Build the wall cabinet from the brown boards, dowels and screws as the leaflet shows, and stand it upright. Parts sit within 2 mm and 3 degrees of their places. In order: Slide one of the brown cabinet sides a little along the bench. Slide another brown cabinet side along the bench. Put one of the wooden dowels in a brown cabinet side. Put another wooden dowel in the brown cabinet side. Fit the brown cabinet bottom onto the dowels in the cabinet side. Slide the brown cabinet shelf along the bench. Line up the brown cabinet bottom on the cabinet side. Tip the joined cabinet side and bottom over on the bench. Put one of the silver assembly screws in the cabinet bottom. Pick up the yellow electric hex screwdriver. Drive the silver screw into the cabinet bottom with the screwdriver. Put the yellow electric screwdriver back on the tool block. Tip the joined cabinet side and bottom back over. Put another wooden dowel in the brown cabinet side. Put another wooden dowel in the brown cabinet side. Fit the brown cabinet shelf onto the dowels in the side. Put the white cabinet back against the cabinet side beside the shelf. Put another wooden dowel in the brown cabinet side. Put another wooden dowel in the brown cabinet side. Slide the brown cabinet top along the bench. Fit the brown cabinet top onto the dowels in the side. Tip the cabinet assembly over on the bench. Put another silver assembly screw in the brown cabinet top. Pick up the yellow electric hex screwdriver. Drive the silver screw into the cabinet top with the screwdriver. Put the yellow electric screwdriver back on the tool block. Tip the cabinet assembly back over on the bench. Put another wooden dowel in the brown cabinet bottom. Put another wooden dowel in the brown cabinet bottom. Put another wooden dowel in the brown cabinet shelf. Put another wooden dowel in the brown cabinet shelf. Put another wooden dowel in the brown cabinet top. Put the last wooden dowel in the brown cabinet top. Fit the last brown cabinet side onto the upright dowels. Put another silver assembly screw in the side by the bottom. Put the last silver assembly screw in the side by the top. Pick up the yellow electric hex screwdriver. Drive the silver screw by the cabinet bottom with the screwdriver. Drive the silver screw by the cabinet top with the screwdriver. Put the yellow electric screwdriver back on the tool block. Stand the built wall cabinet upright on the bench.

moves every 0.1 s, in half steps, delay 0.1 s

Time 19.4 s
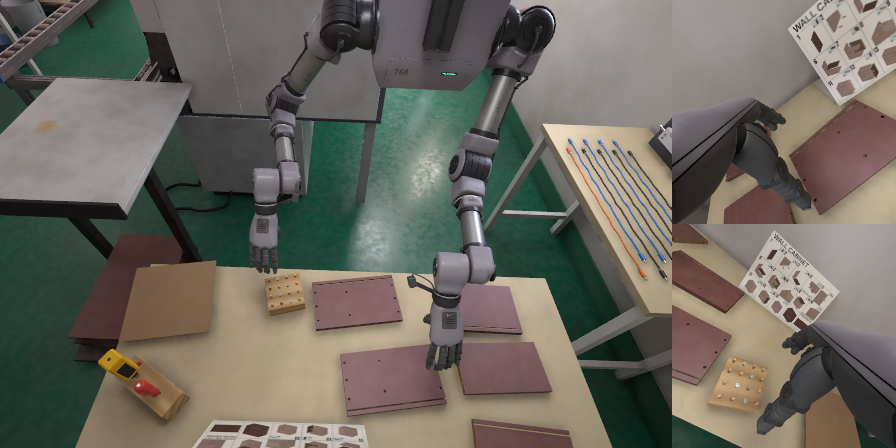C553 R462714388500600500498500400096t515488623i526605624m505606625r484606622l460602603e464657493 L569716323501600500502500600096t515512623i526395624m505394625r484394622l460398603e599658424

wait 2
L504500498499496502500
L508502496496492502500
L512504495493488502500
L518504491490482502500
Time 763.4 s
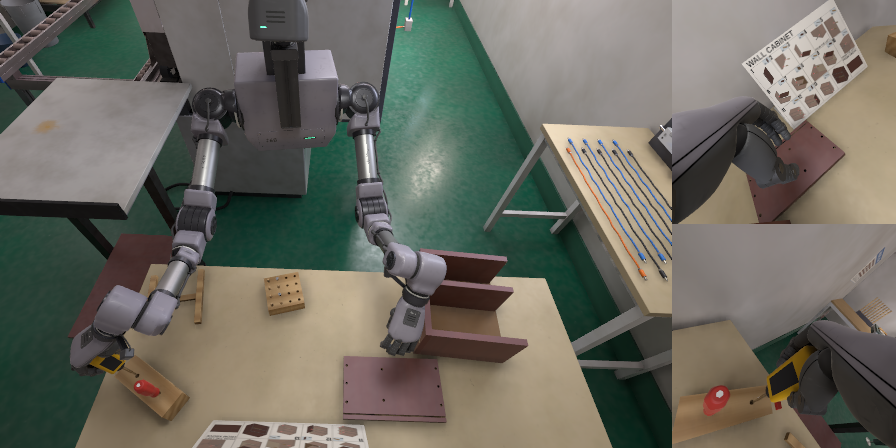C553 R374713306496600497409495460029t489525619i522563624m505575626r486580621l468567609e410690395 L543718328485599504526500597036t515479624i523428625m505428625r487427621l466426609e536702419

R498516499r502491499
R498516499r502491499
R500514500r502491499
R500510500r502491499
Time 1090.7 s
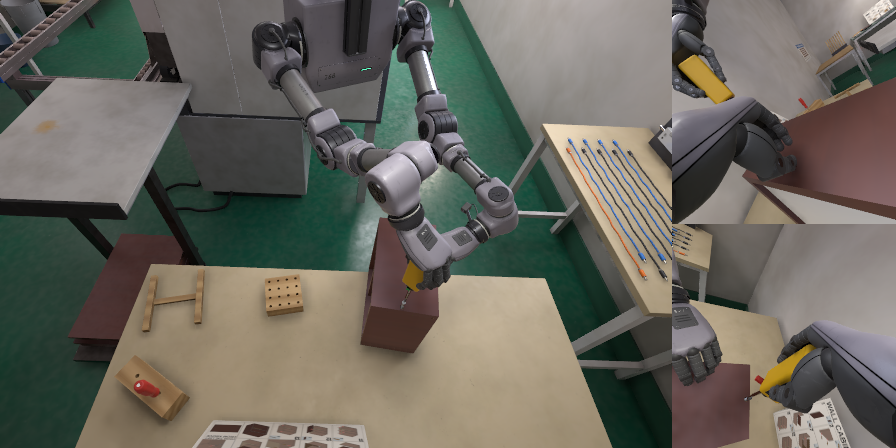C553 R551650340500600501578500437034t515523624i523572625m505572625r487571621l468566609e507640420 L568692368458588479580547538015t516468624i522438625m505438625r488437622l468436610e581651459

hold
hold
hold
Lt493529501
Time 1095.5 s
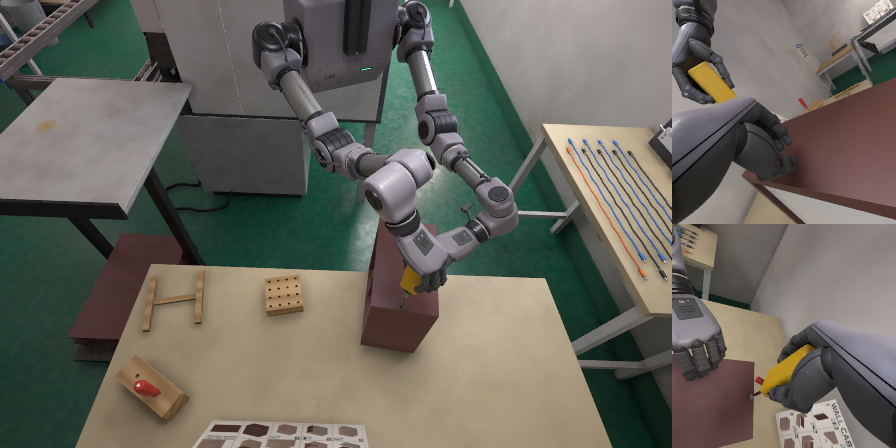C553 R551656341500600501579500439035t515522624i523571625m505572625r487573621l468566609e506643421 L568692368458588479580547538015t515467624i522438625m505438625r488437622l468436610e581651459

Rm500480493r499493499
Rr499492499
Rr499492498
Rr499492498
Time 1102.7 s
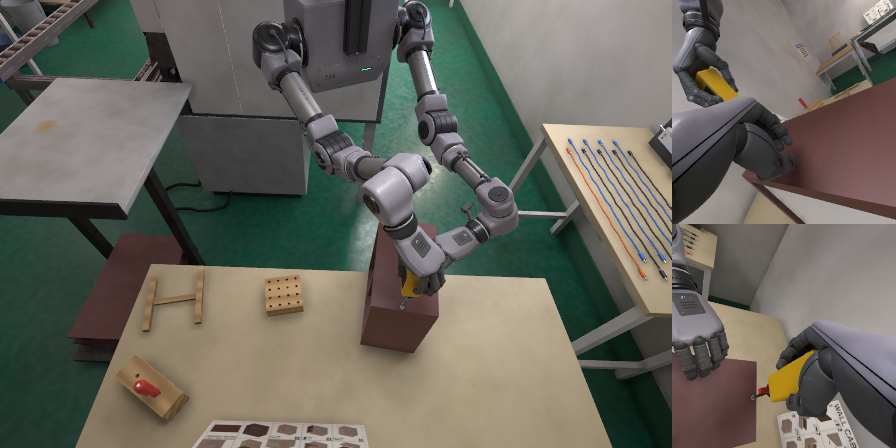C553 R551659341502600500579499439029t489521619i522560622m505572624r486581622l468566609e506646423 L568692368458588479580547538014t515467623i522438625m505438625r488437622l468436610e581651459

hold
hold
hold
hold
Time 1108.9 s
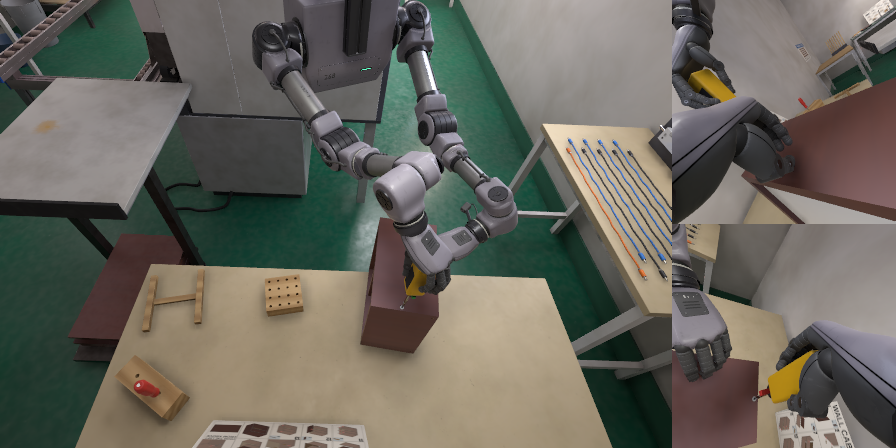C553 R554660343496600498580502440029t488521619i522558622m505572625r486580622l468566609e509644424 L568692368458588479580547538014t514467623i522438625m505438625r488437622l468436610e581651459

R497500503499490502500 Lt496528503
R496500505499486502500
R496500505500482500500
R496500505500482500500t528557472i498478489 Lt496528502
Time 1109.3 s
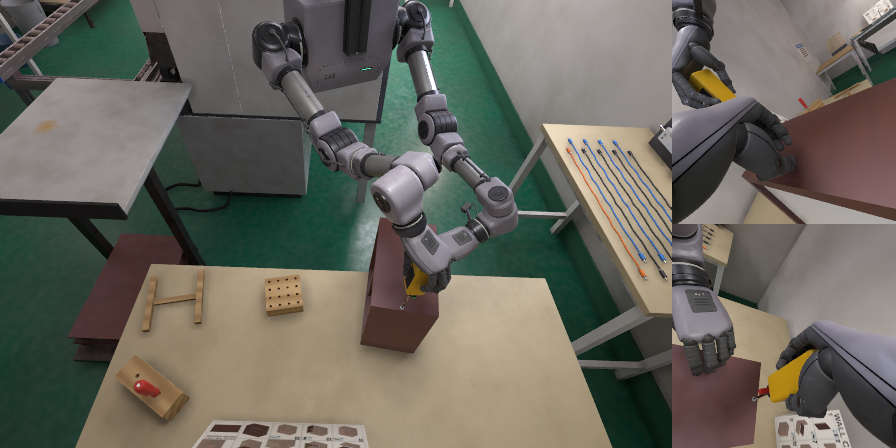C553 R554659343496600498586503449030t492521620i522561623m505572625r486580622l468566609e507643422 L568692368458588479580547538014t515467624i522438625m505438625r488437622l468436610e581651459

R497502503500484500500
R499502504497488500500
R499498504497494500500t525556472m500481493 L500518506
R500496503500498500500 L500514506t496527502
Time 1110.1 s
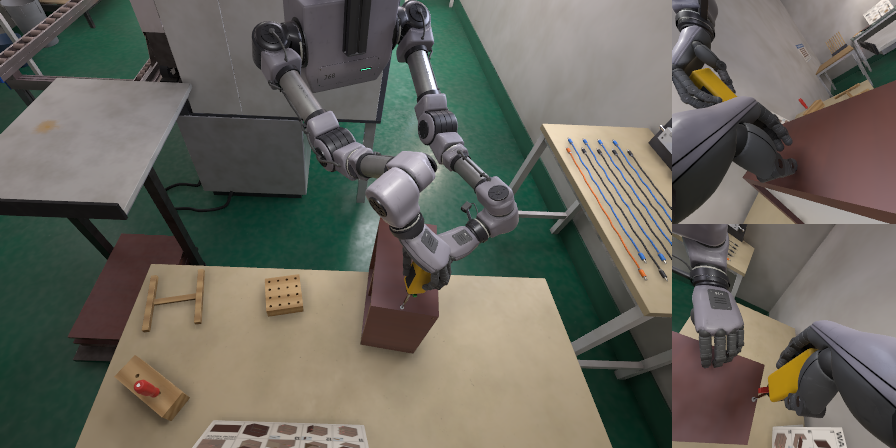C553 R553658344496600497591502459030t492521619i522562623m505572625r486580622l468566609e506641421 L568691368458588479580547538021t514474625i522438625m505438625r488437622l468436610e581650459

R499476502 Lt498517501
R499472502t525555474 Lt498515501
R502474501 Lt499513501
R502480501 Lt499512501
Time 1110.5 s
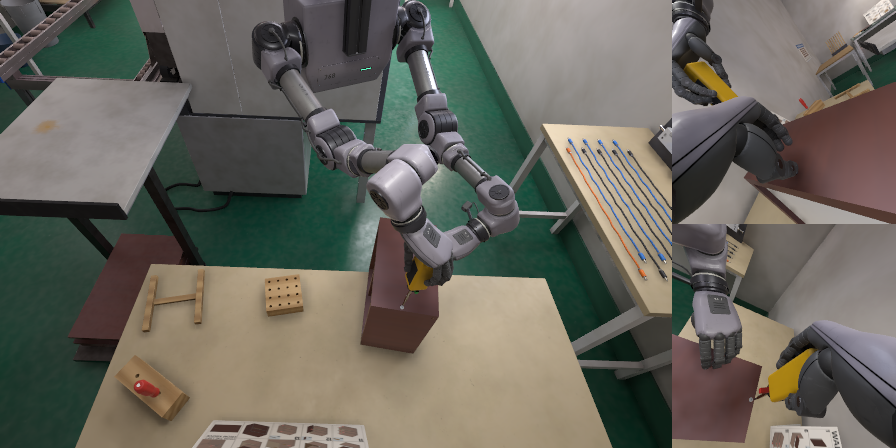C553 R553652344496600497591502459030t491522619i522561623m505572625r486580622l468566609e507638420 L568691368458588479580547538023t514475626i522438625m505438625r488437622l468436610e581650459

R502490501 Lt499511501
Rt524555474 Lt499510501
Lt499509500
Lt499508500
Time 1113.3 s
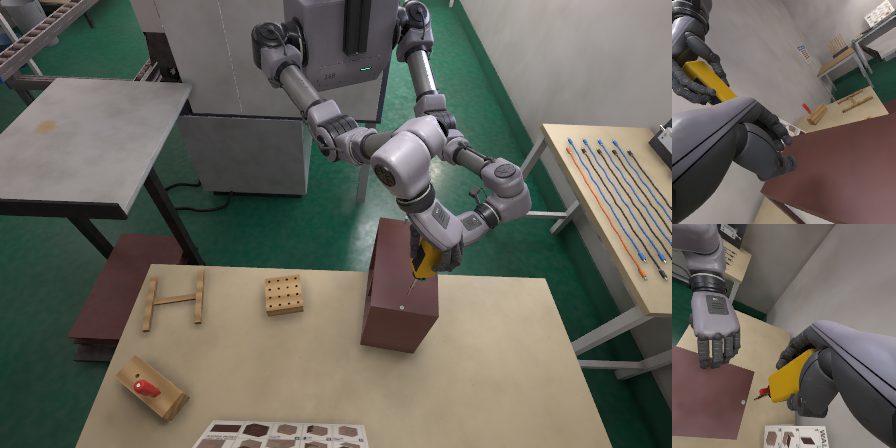C553 R553639344496600497591502459029t489522619i522560623m505572625r486581622l468566609e508630417 L569677369458588479580547538016t515469625i522438625m505438625r488437622l468436610e580651459

hold
L500500500
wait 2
B498504497
B495511491
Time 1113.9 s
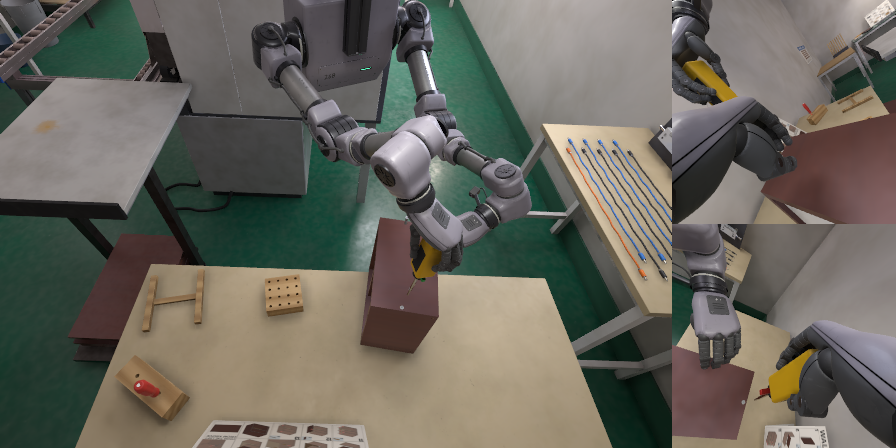C553 R553639344496600497591502459029t489522618i522560623m505572625r486581622l468566609e508630418 L568677368458588479580547538016t515469625i522438625m505438625r488437622l468436610e581651459

B492520484
B489528478
B486536471
B483543467
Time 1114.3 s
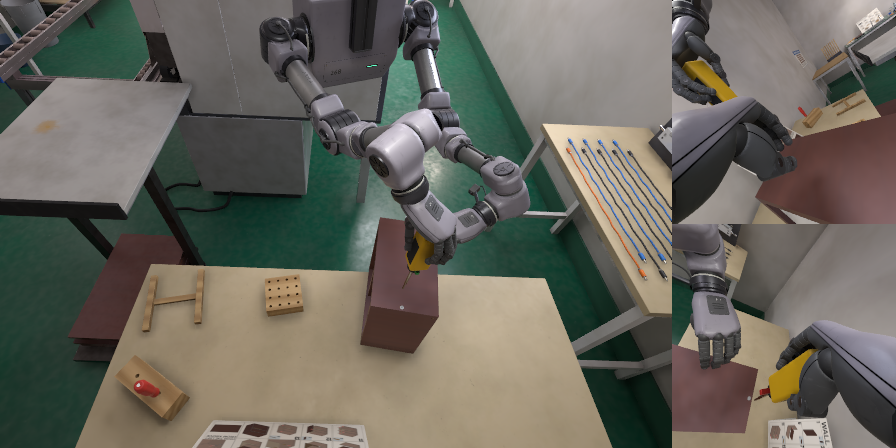C553 R550639350496600498588502453029t489522618i522560623m505572625r486581622l468566609e510630427 L567677374457588482582547533016t515469625i522438625m505438625r488437622l468436610e585651463

B481549462
B479555457
B478559454
B477562451
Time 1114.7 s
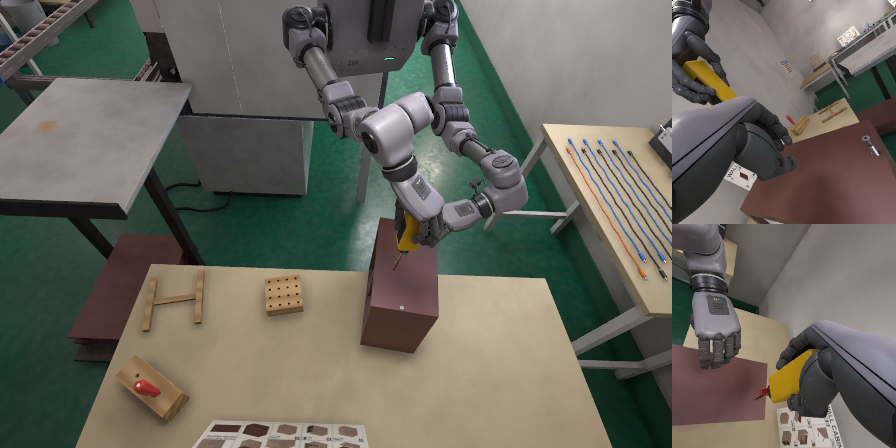C553 R546639363496600498582502442029t489522618i522560623m505572625r486581622l468566609e516630444 L566677384455588488586547522016t515469625i522438625m505438625r488437622l468436610e595651471

B477564450
B476565449
B476567448
B476566448
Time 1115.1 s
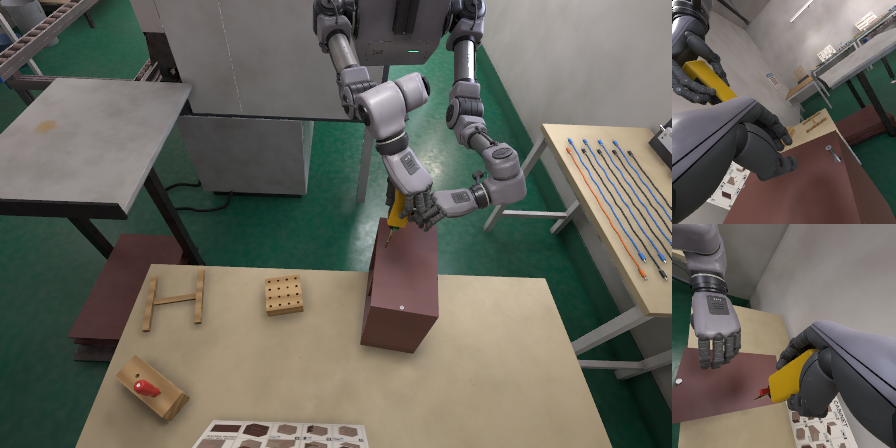C553 R544640379496600499572502431029t489522618i522560623m505572625r486581622l468566609e526630464 L567677397454588495588547509016t515469625i522438625m505438625r488437622l468436610e609651478

B476564449
Rt524554476i498477488m500481493r502491499 B477561452
B479557455
B481552460
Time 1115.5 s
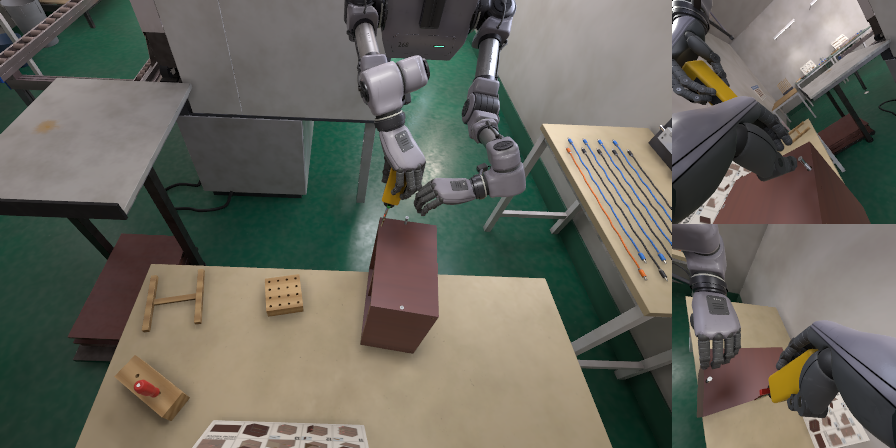C553 R545640395495600499561502421029t489522618i522560623m505572625r486581622l468566609e539630481 L570677409453588502588547496016t515469625i522438625m505438625r488437622l468436610e623651483

B483545465
B485538470
B488531475
B491522482
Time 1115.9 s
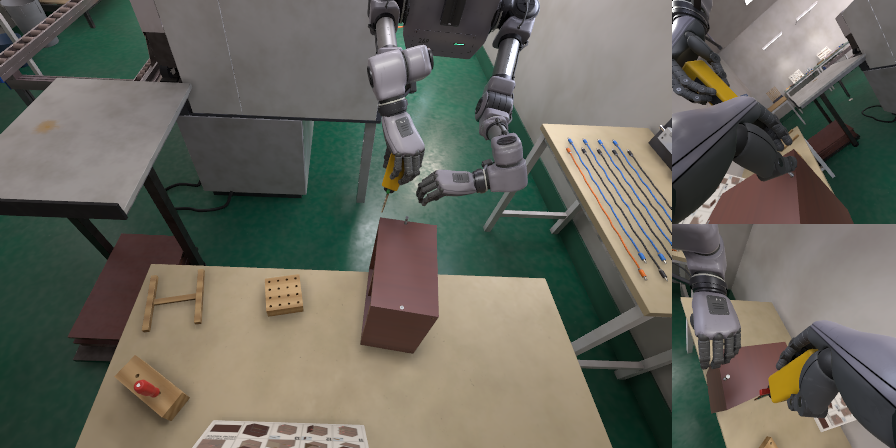C553 R546640405495600500553502415029t489522618i522560623m505572625r486581622l468566609e549630491 L573677416454588506588547488016t515469625i522438625m505438625r488437622l468436610e632651485

B494515488
hold
hold
hold
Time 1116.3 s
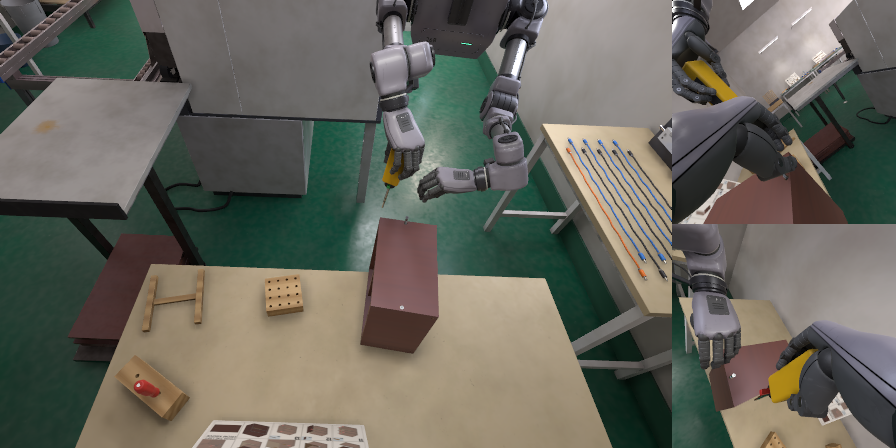C553 R546640407495600500552502414029t489522618i522560623m505572625r486581622l468566609e551630493 L573677418454588507587547486016t515469625i522438625m505438625r488437622l468436610e634651486

hold
hold
hold
hold
R513496503500492500500 L500502487499492504500
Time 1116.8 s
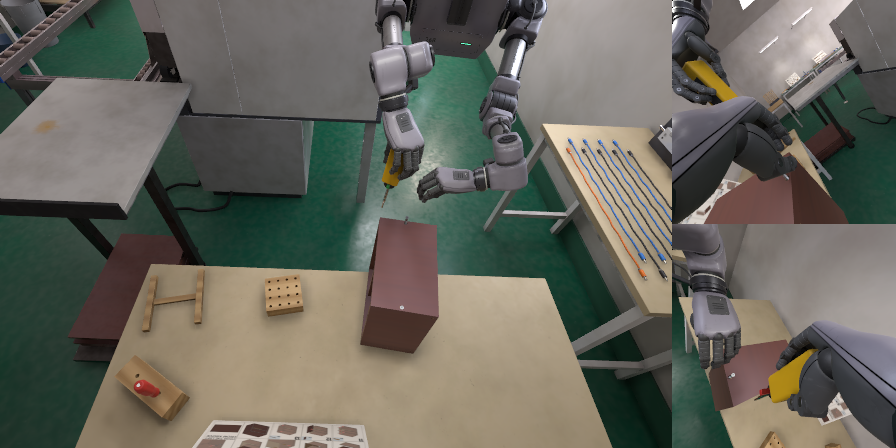C553 R546639407495600500552502414029t489522618i522560623m505572625r486581622l468566609e551630493 L573677418454588507587547486016t515469625i522438625m505438625r488437622l468436610e634651486

R527494505500484497500 L501504477498482506500
R539490507501478496500 L503506469498476509500
R545488509501474496500t523554477r502491499 L501506462497472510500
R548488509501472496500 L502508457495468512500
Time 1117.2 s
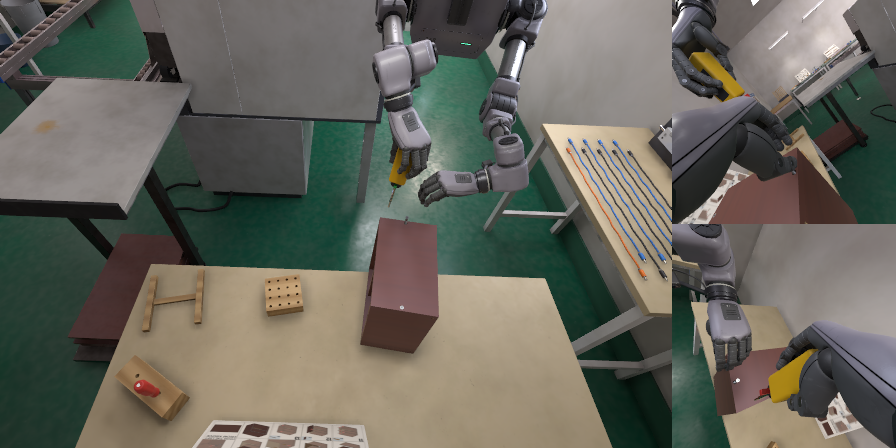C553 R552638408497600500562502421029t489522618i522560623m505572625r486581622l468566609e552629493 L573678412449586500586551497016t515469625i522438625m505438625r488437622l468436610e636654487

R548492509501472496500 L502508457495468512500
R540504508501476496500r502491499 L501508459495468512500
R532514506500482497500r502491499 L501506459495468512500
R517522504501490498500r502491499 L499508460495468512500
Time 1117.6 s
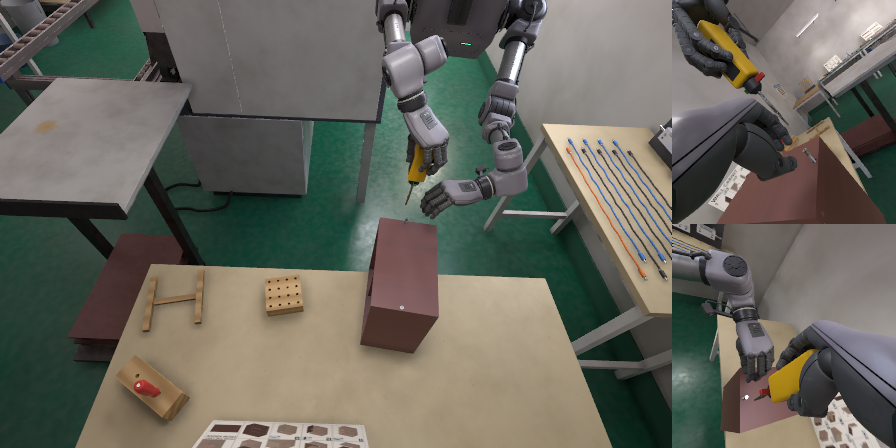C553 R562639409500600501576500435029t488522619i522560623m505572625r486581622l468566609e555627492 L573679403444581484580558515016t515469625i522438625m505438625r488437622l468436610e637659490

R506522502500496500500r502491499 L501508459495468512500
R498512499r502491499 L499508457495470512500
Rr502491499 L498508459495470512500
Rr502491499 L498506459495468509500
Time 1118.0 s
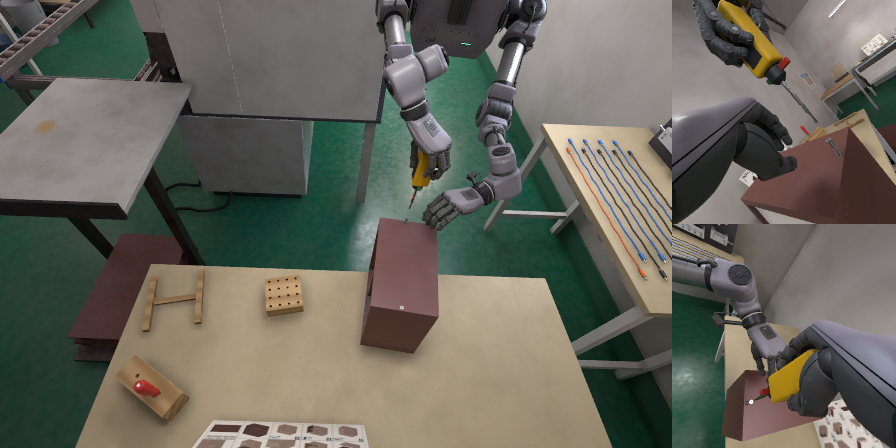C553 R563642410501600501578500437029t488522619i522560623m505572625r486581622l468566609e555629493 L573681393442575469569566531016t515469625i522438625m505438625r488437622l468436610e636661492

Rr502491499 L498508459497468510500
R500498500r502491499 L498508459495468512500
Rr502491499 L499508460495470512500
Rr502491499 L497506466495474509500
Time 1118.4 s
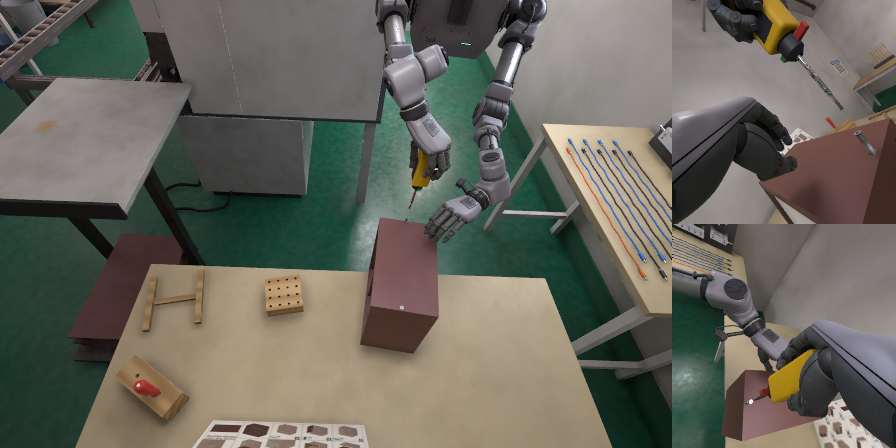C553 R563642410501600501578500437029t488522619i522560623m505572625r486581622l468566609e555629493 L573682384445570454555572543016t515469625i522438625m505438625r488437622l468436610e633661493

Rr502491499 L498504475498482506500
Rr502491499 L499500486497490503500
Rr502491499
Rr502491499
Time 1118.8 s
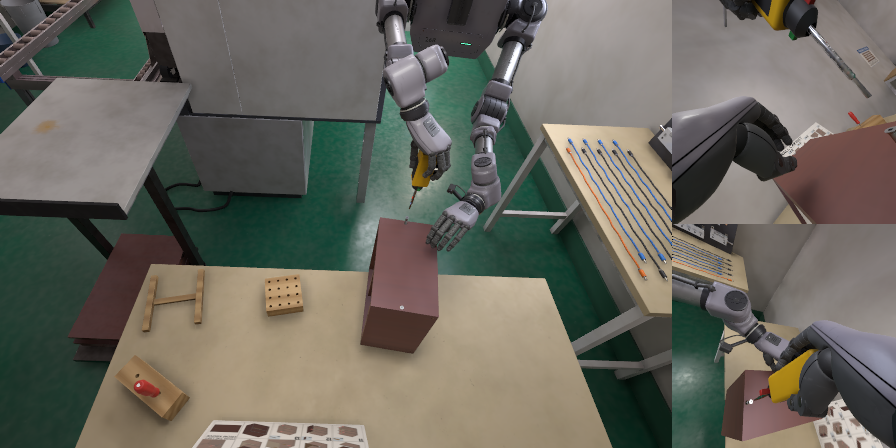C553 R563642410501600501578500437029t488522619i522560623m505572625r486581622l468566609e555629493 L572683379448567447547575548016t515469625i522438625m505438625r488437622l468436610e632659492

Rr502491499
Rr502491499
Rr502491499
Rr502491499
Rr502491499
R501496498r502491499
Rr502491499
Rr502491499
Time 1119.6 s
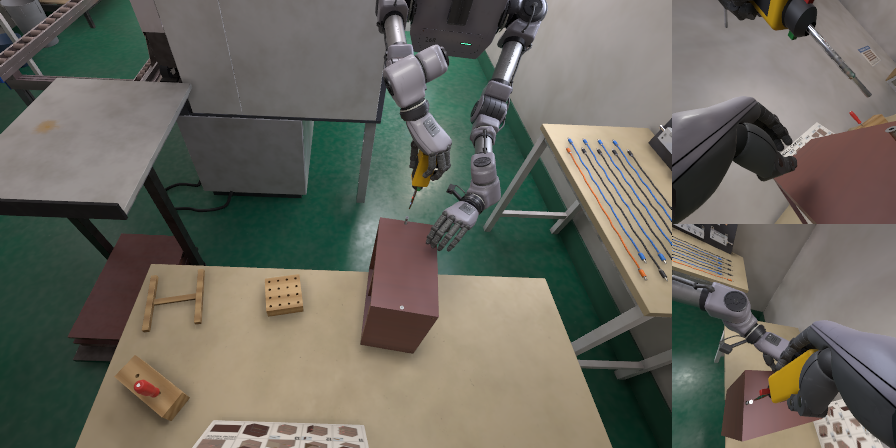C553 R563642410501600501578500437029t488522619i522560623m505572625r486581622l468566609e555629493 L572683379448567447547575548016t515469625i522438625m505438625r488437622l468436610e632660492

Rr502491499
Rr502491499
Rr502491499
Rr502491499 L500508500
Rr502491499 L500524500
Rr502491499 L500534500501498498500
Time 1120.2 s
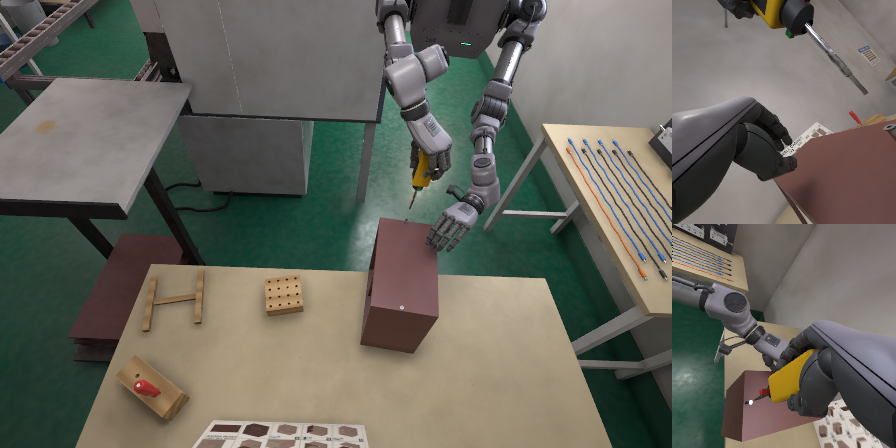C553 R563642410501600501578500437029t488522619i522560623m505572625r486581622l468566609e555629493 L572685379448567447547574548016t515469625i522438625m505438625r488437622l468436610e632659492

Rr502491499 L503534500
Rr502491499 L500526500
Rr502491499 L500518500
Rr502491499 L500512500
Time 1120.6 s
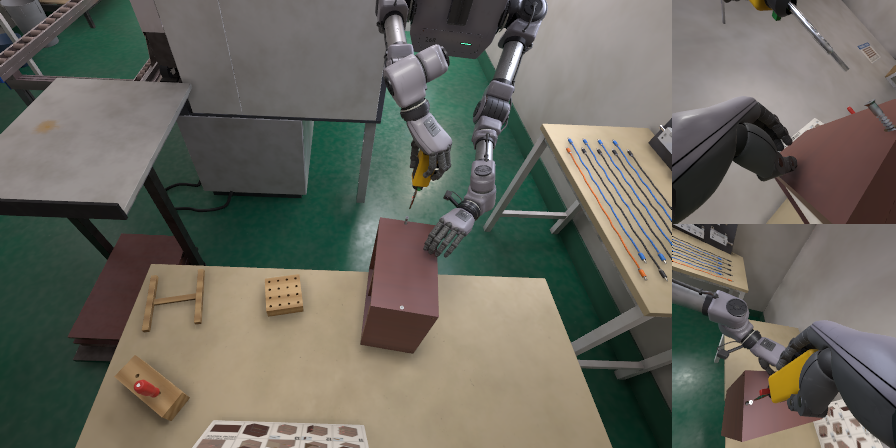C553 R564642410501600501578500437029t488522619i522560623m505572625r486581622l468566609e555629493 L573691379449567447547574548016t515469625i522438625m505438625r488437622l468436610e633658491

Rr502491499 L500512500
Rr502491499 L502514501
Rr502491499 L502516504
R498498499r502491499 L500518506t499506501
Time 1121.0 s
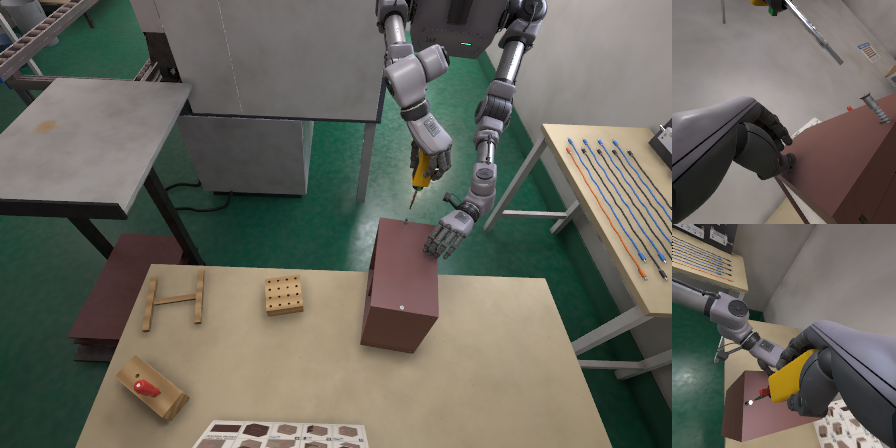C553 R564642410501600501578500437029t488522619i522560623m505572625r486581622l468566609e555629493 L573693379449567446547574548010t516463623i522438625m505438625r488437622l468436610e634658490

Rr502491499 L499518504t498508502
Rr502491499 Lt498511503
Rr502491499 Lt498514504
Rr502491499 Lt498516504
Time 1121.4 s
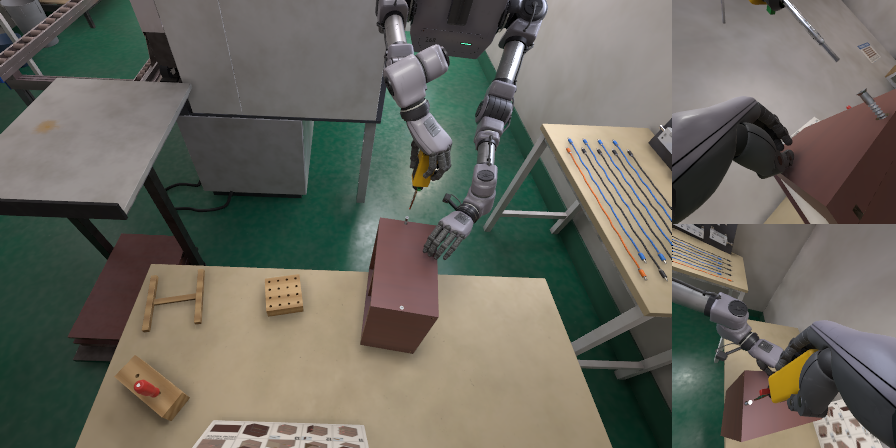C553 R563642409501600501578500437029t488522619i522560623m505572625r486581622l468566609e555629493 L573693379449567446547574548008t516460622i522438625m505438625r488437622l468436610e634657490

Rr502491499 L500514506t498518504
Rr502491499 L500514506t497520504
R500504500r502491499 Lt497521504
R500512500r502491499 Lt497523504
R500522500r502491499 Lt497524503
R500528500i498477487m500481492r502491499 Lt497525503
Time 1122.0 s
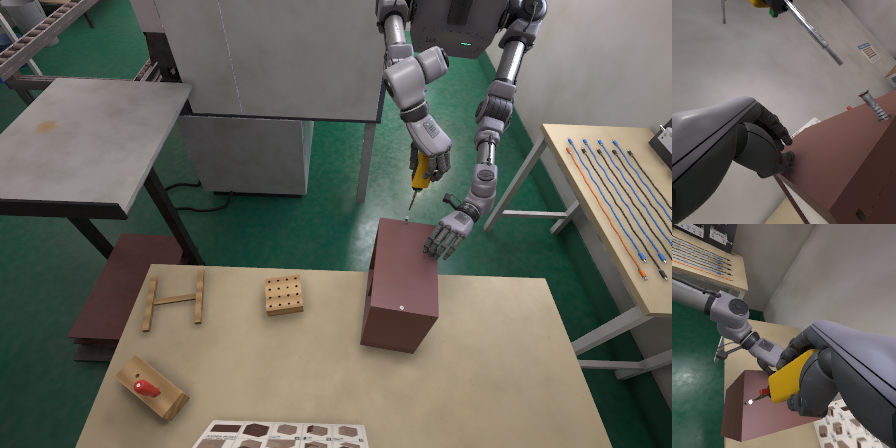C553 R563644409501600501578500437029t488522619i522560623m505572625r486581622l468566609e555630493 L573693379449567446546574548009t516462623i522438625m505438625r488437622l468436610e634657490

R500530500r502491499 Lt496526503
R502526501r502491499 Lt496526503
R500516503i498477488r502491499 Lt496526503
R500510503r502491499 Lt496527503
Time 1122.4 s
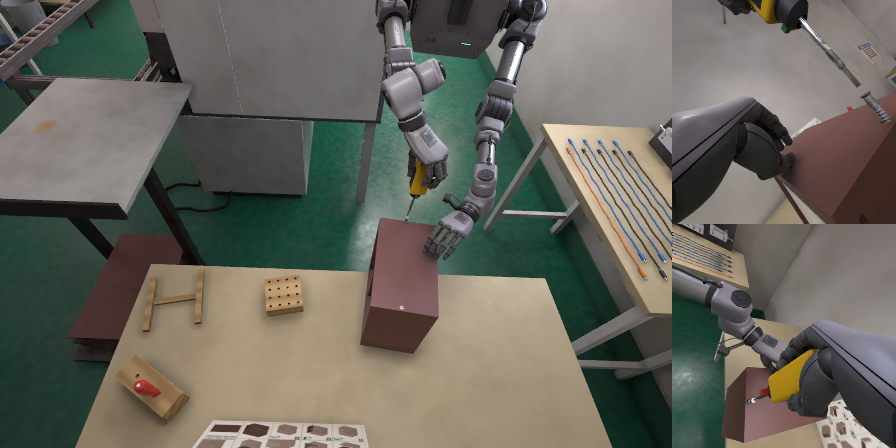C553 R563650409501600501578500437029t488522619i522559622m505571625r486581622l468566609e556634494 L573693379448567446546575548011t516464623i522438625m505438625r488437622l468436610e634657490

R499506502r502491499 Lt496528503
R500504503r502491499 Lt496529503
R500504503r502491499 Lt496530503
R502506504r502491499 Lt495530502
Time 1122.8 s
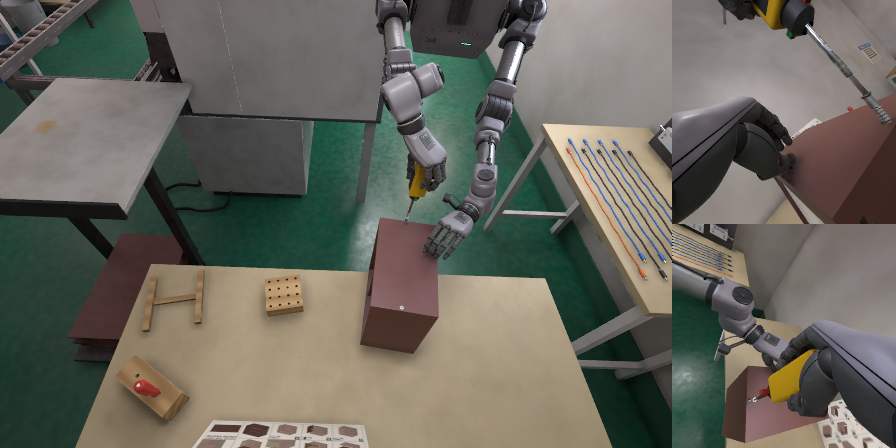C553 R563651409501600501578500437029t488522619i522559622m505571625r486581622l468566609e556635494 L573692379448567446546575548013t516465623i522438625m505438625r488437622l468436610e634657490

R502506504r502491499 Lt495530502
R502508504r502491499 Lt495531502
R500508506r502491499 Lt495531502
R500510506r502491499 Lt495532502
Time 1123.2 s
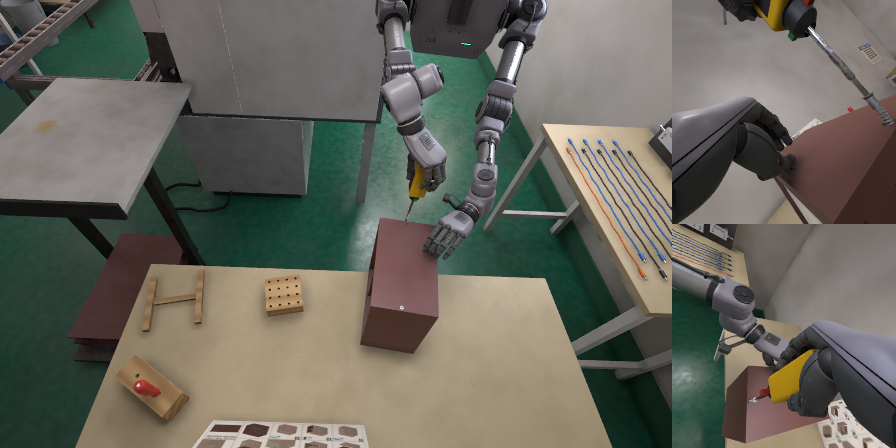C553 R563652409501600500578500437029t488522619i522559622m505571625r486581622l468566609e556636494 L572692379448566446546575548014t516466624i522438625m505438625r488437622l468436610e634657490

R500512506r502491499
R500512506r502491499
Rr502491499
Rr502491499 Lt494531501
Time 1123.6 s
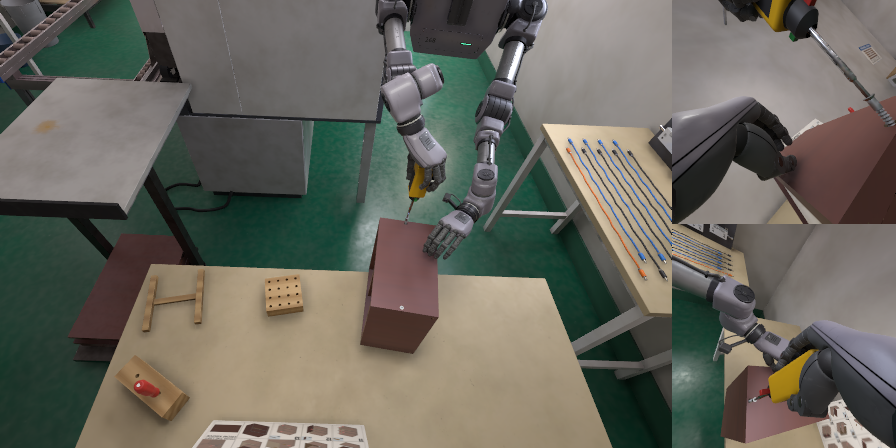C553 R563652409501600500578499437029t488521619i522559622m505571625r486580622l468566609e556636495 L572692379448566446546575548015t516467624i522438625m505438625r488437622l468436610e634657490

Rr502491499
Rr502491499
Rr502491499
Rr502491499
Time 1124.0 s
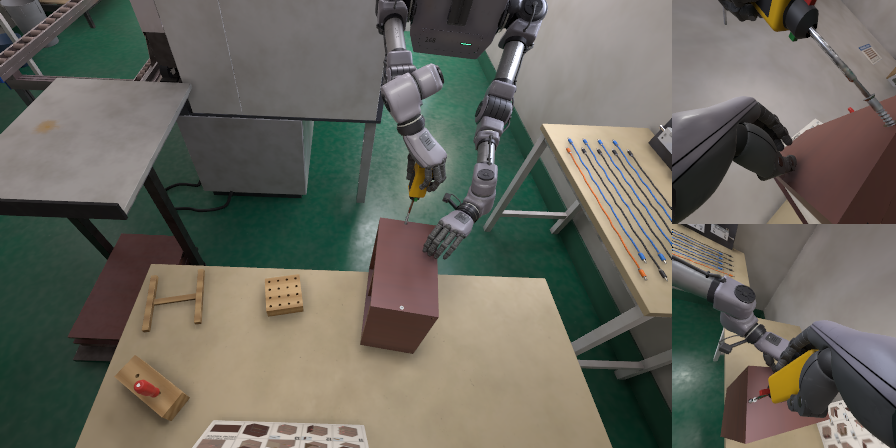C553 R563652409501600500578499437029t488521619i522559622m505571625r486580622l468566609e556636495 L572692379448566446546575548015t516467624i522438625m505438625r488437622l468436610e634657490

Rr502491499 Lt494531501
Rr502491499
Rr502491499
Rr502491499 Lt494530501
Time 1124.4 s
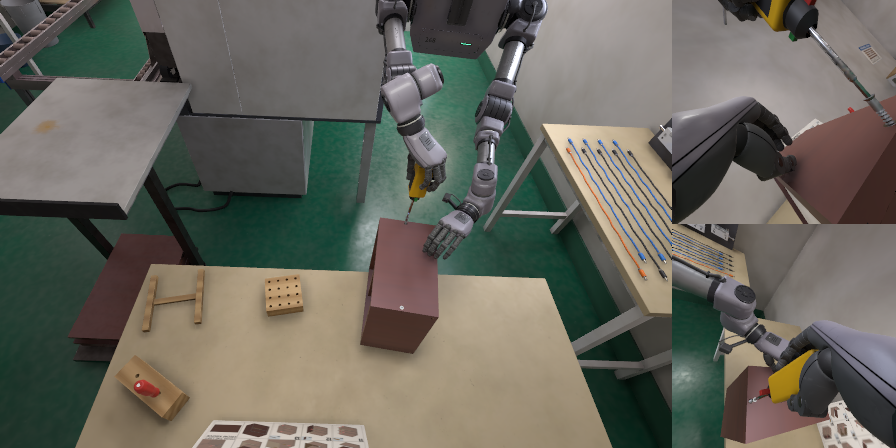C553 R563652409501600500578499437029t488521619i522559622m505571625r486580622l468566609e556636495 L572692379448566446546575548015t516467624i522438625m505438625r488437622l468436610e634657490

R500512506r502491499
R500516506r502491499
Rr502491499
R499516507r502491499
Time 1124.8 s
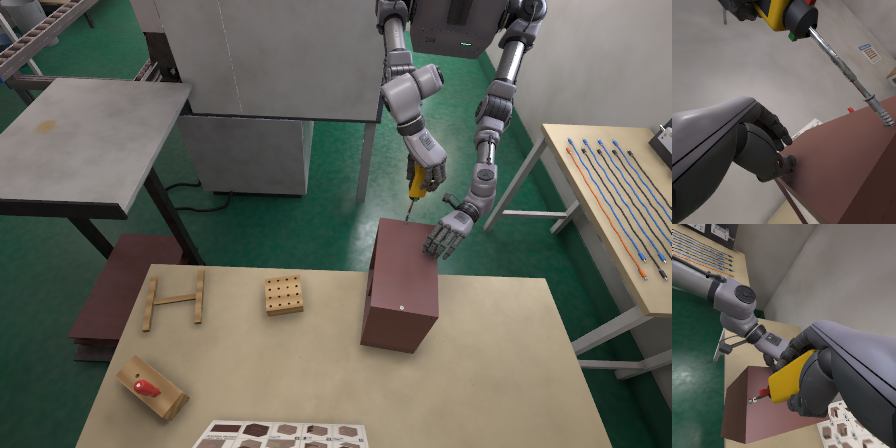C553 R563652409501600499578499437029t488521619i522559622m505571625r486580622l468566609e556636495 L572692379448566446546575548015t515468623i522438625m505438625r488437622l468436610e634657490

R499518507r502491499
Rr502491499
R499518507r502491499
Rr502491499
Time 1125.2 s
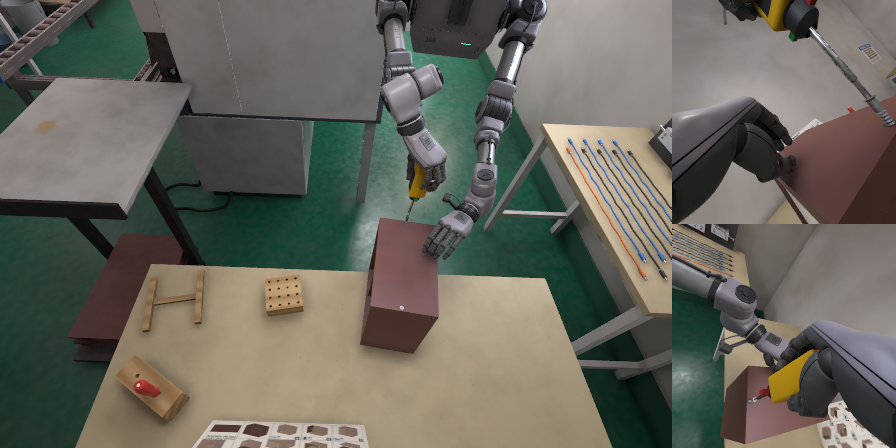C553 R563652409501600499578499438029t488521619i522559622m505571625r486580622l468566609e556637495 L572692379448566446546575548015t515468623i522438625m505438625r488437622l468436610e634657490

Rr502491499 Lt494529502
R500518506r502491499
Rr502491499
Rr502491499
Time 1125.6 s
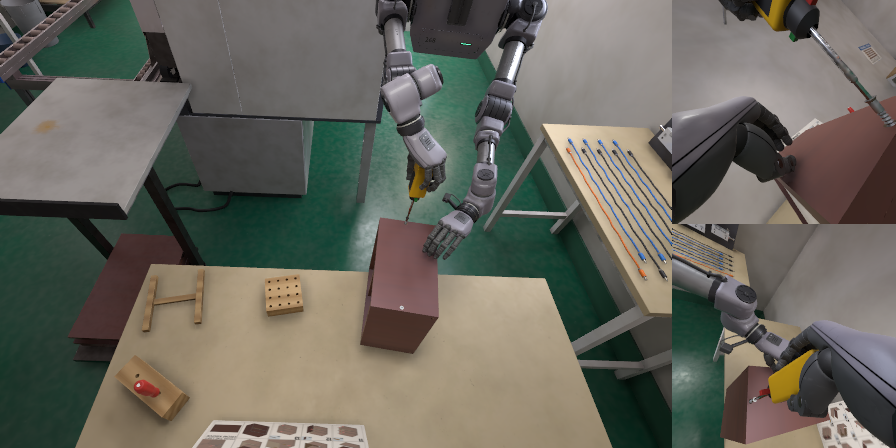C553 R563653410501600499578499438029t488521619i522559622m505571624r486580622l468566609e556637495 L572692379448566446546575548015t515468623i522438625m505438625r488437622l468436610e634657490

Rr502491499
Rr502491499
R499518507r502491499
Rr502491499
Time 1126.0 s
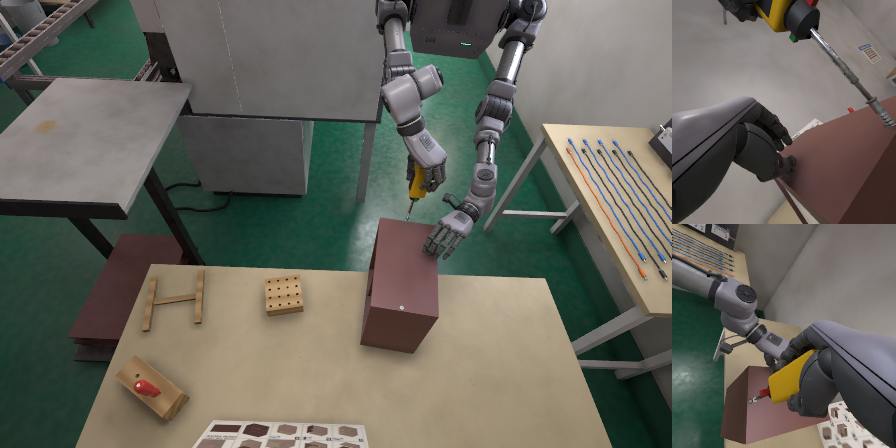C553 R563653410501600499578499438029t488521619i522559622m505571625r486580622l468566609e556637495 L572692379448566446546575548015t515468623i522438625m505438625r488437622l468436610e634657490

Rr502491499
R499518504r502491499
Rr502491499
Rr502491499 Lt494528502
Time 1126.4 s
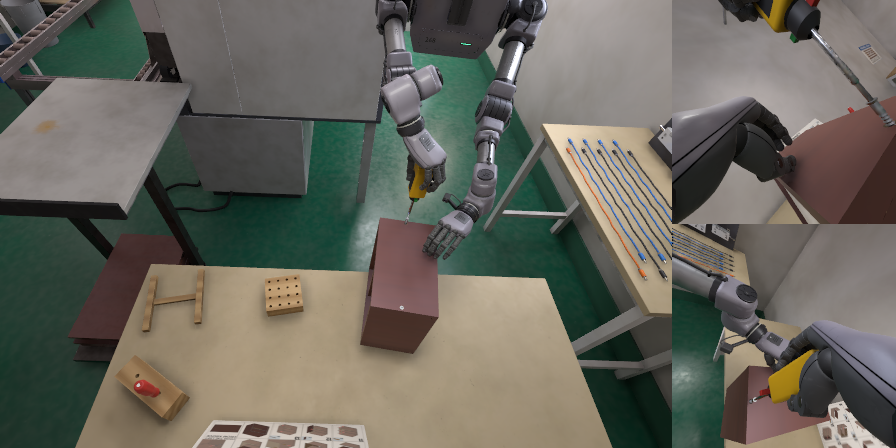C553 R563653409501600499578499438029t488521619i522559622m505571624r486580622l468566609e556637495 L572692379448566446546575548015t515468624i522438625m505438625r488437622l468436610e634657490

R499518507t524555476r502491499
Rr502491499
Rr502491499
Rr502491499
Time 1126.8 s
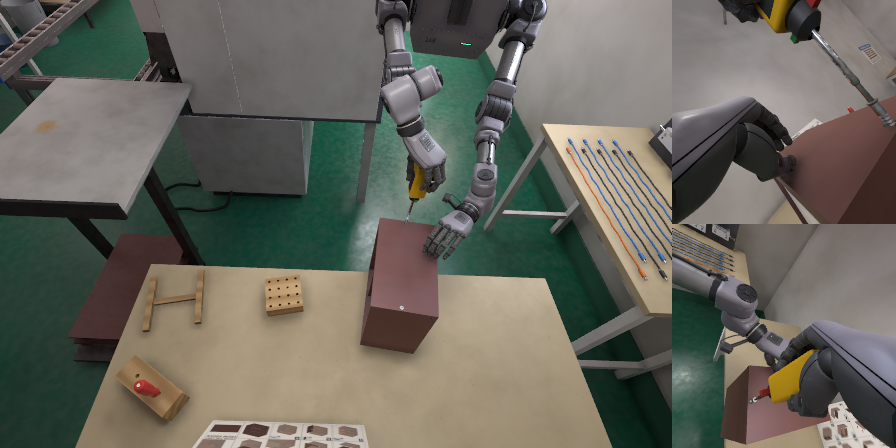C553 R563653410501600499578499438029t488521619i522559622m505571625r486580622l468566609e556637495 L572692379448566446546575548015t515467624i522438625m505438625r488437622l468436610e634657490

Rr502491499
Rr502491499
R499516504r502491499
Rr502491499
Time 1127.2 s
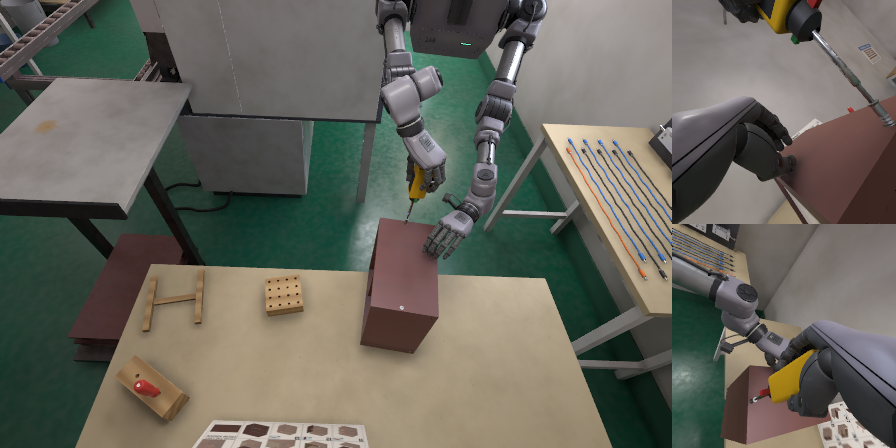C553 R563654410501600499578499438029t488521619i522559622m505571625r486580622l468566609e556637495 L572692379448566446546575548015t515467624i522438625m505438625r488437622l468436610e634657490

Rr502491499
Rr502491499
Rr502491499
Rr502491499
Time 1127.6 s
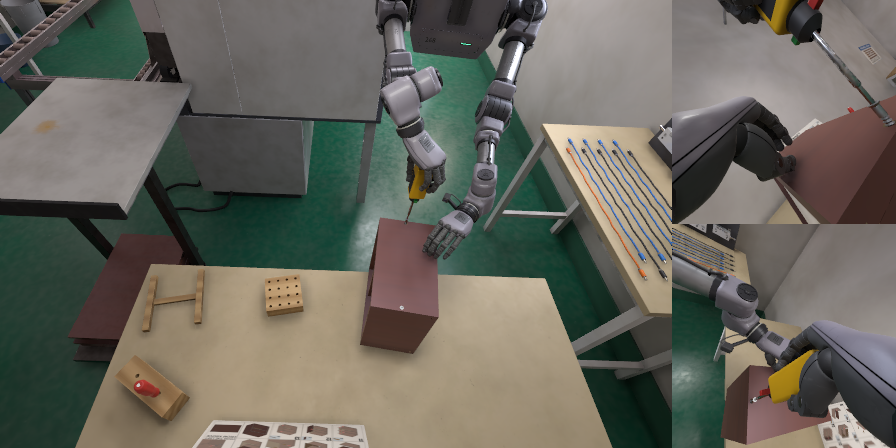C553 R563654410501600499579499438029t488521619i522559622m505571625r486580622l468566609e556637495 L572692379448566446546575548014t515467624i522438625m505438625r488437622l468436610e634657490

Rr502491499
Rr502491499
Rr502491499
Rr502491499
